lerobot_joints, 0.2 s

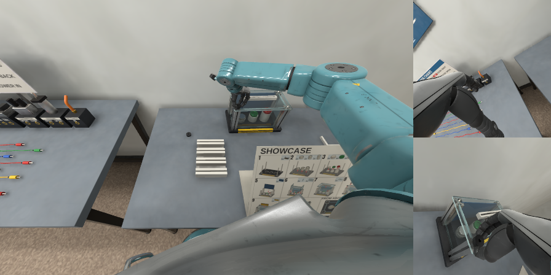R joints 88 39 -94 78 53 -97 117, 577 -348 963, 1 0 -100, 25 -97 0, 23, tips 10 29 124, 25 67 126, 6 69 126. L joints 67 70 -18 118 77 -105 34, 424 377 1213, 0 0 -100, -100 0 0, 96, tips 15 12 123, 21 -106 124, 4 -106 125. Torso joints 341. Base. Head -20 52. Camera 127 -26 1390, 58 -21 -79, -34 -94 0
{"right_j1.pos": 88.2, "right_j2.pos": 38.6, "right_j3.pos": -93.6, "right_j4.pos": 78.2, "right_j5.pos": 52.6, "right_j6.pos": -97.1, "right_j7.pos": 116.5, "right_grip.pos": 24, "right_thumb_x.pos": 10.2, "right_thumb_y.pos": 29.2, "right_thumb_z.pos": 123.6, "right_index_x.pos": 24.8, "right_index_y.pos": 66.7, "right_index_z.pos": 125.6, "right_middle_x.pos": 6.4, "right_middle_y.pos": 68.6, "right_middle_z.pos": 126.1, "left_j1.pos": 67.0, "left_j2.pos": 70.0, "left_j3.pos": -18.2, "left_j4.pos": 118.4, "left_j5.pos": 77.3, "left_j6.pos": -104.9, "left_j7.pos": 34.1, "left_grip.pos": 100, "left_thumb_x.pos": 15.2, "left_thumb_y.pos": 12.0, "left_thumb_z.pos": 123.1, "left_index_x.pos": 21.2, "left_index_y.pos": -105.7, "left_index_z.pos": 124.2, "left_middle_x.pos": 4.1, "left_middle_y.pos": -106.2, "left_middle_z.pos": 125.3, "t1.pos": 341.4, "forward.pos": 0.0, "left.pos": 0.0, "turn_left.pos": 0.0, "pan.pos": -19.9, "tilt.pos": 51.9}

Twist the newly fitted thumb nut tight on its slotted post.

{"right_j1.pos": 88.2, "right_j2.pos": 38.7, "right_j3.pos": -93.6, "right_j4.pos": 78.3, "right_j5.pos": 52.7, "right_j6.pos": -97.2, "right_j7.pos": 116.6, "right_grip.pos": 37, "right_thumb_x.pos": 12.2, "right_thumb_y.pos": 20.2, "right_thumb_z.pos": 123.6, "right_index_x.pos": 24.8, "right_index_y.pos": 74.7, "right_index_z.pos": 124.6, "right_middle_x.pos": 6.4, "right_middle_y.pos": 76.6, "right_middle_z.pos": 125.1, "left_j1.pos": 67.0, "left_j2.pos": 70.0, "left_j3.pos": -18.2, "left_j4.pos": 118.4, "left_j5.pos": 77.3, "left_j6.pos": -104.9, "left_j7.pos": 34.1, "left_grip.pos": 100, "left_thumb_x.pos": 15.2, "left_thumb_y.pos": 12.0, "left_thumb_z.pos": 123.1, "left_index_x.pos": 21.2, "left_index_y.pos": -105.7, "left_index_z.pos": 124.2, "left_middle_x.pos": 4.1, "left_middle_y.pos": -106.2, "left_middle_z.pos": 125.3, "t1.pos": 341.4, "forward.pos": 0.0, "left.pos": -0.1, "turn_left.pos": 0.0, "pan.pos": -19.8, "tilt.pos": 51.9}
